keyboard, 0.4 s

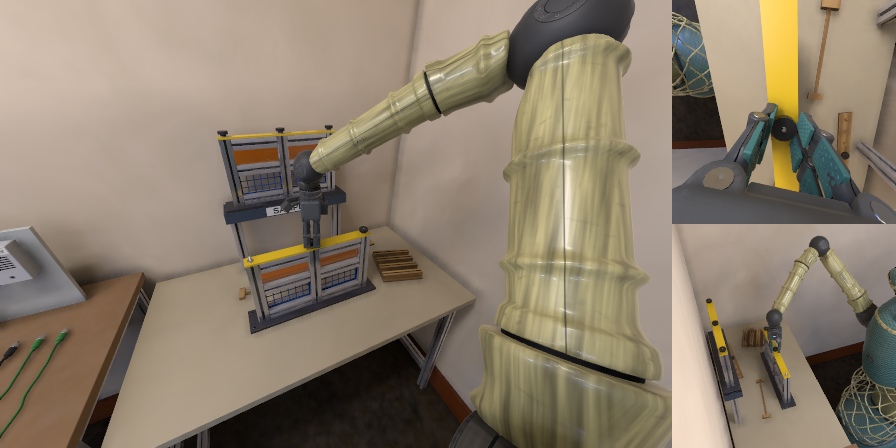R -77 397 593, -3 100 0, -9 0 100, 29. Base. Head -31 30. Camera 679, 0 50 87, 100 0 0

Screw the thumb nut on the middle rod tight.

> e4 x10
